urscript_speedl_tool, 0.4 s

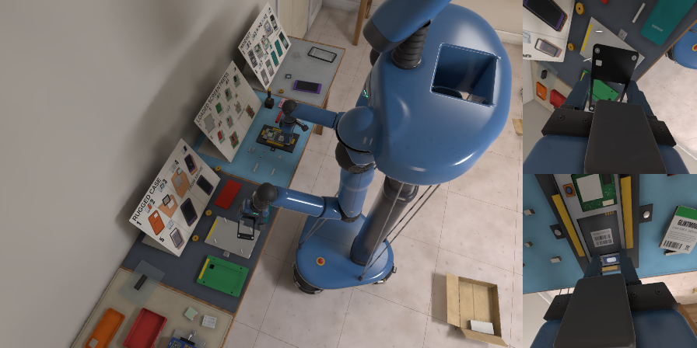R 79 1487 1127, 0 100 0, 37 0 93, 34. L -107 1321 605, -36 93 2, 93 36 -3, 67. Base. Camera 1518, -3 85 52, 100 4 0

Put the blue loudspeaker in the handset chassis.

speedl(in_tool([0.000, -0.001, -0.007, 0.00, 0.00, 0.00]), a=5) # right
rq_move(171) # right
speedl(in_tool([0.000, 0.000, 0.000, 0.00, 0.00, 0.00]), a=5) # left
rq_move(97) # left
set_base([0.000, 0.000, 0.000])
